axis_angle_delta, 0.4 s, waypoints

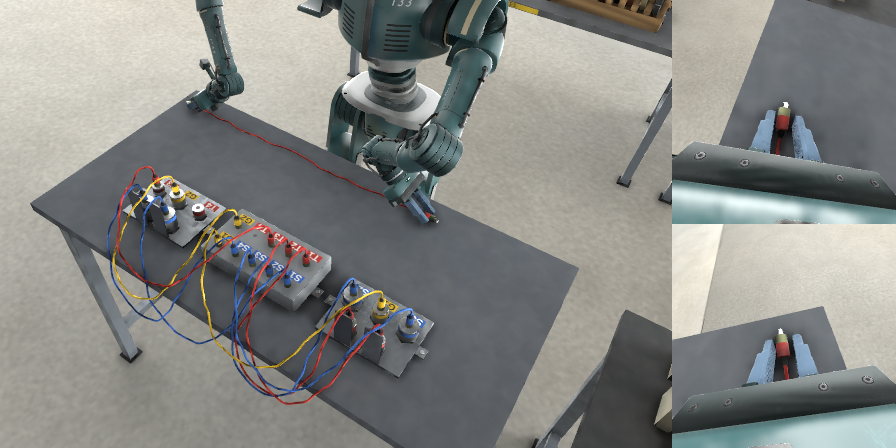R 203 -559 15, 0 -77 -63, -100 0 0, 26. L 207 244 15, 0 77 -64, 100 0 0, 25. Base. Camera 1171 571 1069, -57 -35 -74, -55 83 3

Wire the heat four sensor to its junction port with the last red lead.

right position: 0.0 0.0 -0.1; gripper: 0.0
left position: 0.0 0.1 -0.4; rotation: -0.98 -0.20 0.00 0.5; gripper: 0.0
base: 0.0 0.0 0.0
